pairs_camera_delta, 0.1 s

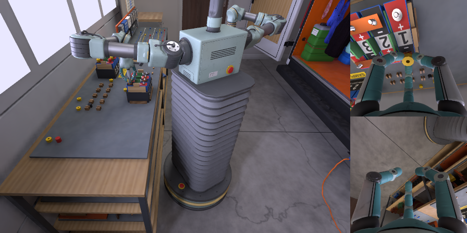R 389 -508 1397, -1 77 64, -98 11 -15, 34, tips 0 -25 146, 22 12 147, -22 12 147. L -282 -228 1158, -1 77 64, 29 61 -74, 21, tips 0 18 147, 16 -10 146, -16 -9 146. Base. Camera 729, 1 -77 -64

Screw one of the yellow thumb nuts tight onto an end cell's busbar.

R: position x=+0 y=+0 z=+0 grip=+1 thumb thumb_x=+0 thumb_y=+0 thumb_z=+0 index index_x=+0 index_y=+1 index_z=+0 middle middle_x=-1 middle_y=+0 middle_z=+0 | L: position x=+0 y=+0 z=+0 rotation rx=+0.0 ry=-0.1 rz=+0.0 grip=+4 thumb thumb_x=+0 thumb_y=+2 thumb_z=+0 index index_x=+1 index_y=-1 index_z=+0 middle middle_x=-2 middle_y=-1 middle_z=+0 | base forward=+0 left=+0 turn_left=+0.0
